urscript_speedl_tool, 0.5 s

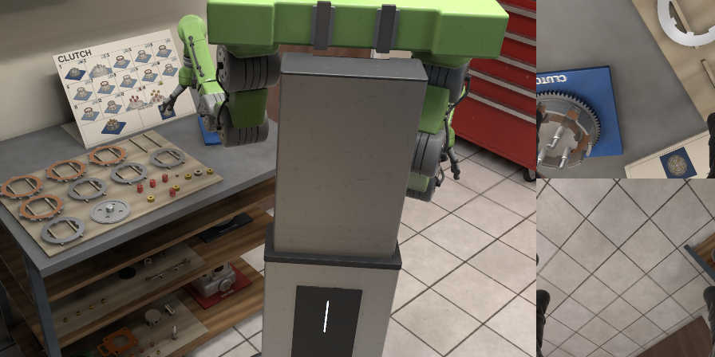R 483 890 1405, 0 100 0, -100 0 6, 126, tips 18 -74 147, 18 74 147, -18 74 147, -18 -74 147. L -195 833 1626, 0 100 1, -100 0 -10, 126, tips 18 98 131, 18 -104 128, -18 -78 145, -18 78 145. Base. Camera 976, 2 55 83, 100 -3 0

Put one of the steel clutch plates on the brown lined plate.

speedl(in_tool([0.000, 0.000, 0.000, 0.00, 0.00, 0.00]), a=5) # right
rq_move(0) # right
set_thumb([0.000, 0.000, 0.000]) # right
set_index([0.000, 0.000, 0.000]) # right
set_middle([0.000, 0.000, 0.000]) # right
set_ring([0.000, 0.000, 0.000]) # right
speedl(in_tool([0.143, 0.148, 0.075, 0.01, 0.02, 0.18]), a=5) # left
rq_move(0) # left
set_thumb([0.000, 0.000, 0.000]) # left
set_index([0.000, 0.000, 0.000]) # left
set_middle([0.000, 0.000, 0.000]) # left
set_ring([0.000, 0.000, 0.000]) # left
set_base([0.000, 0.000, 0.000])
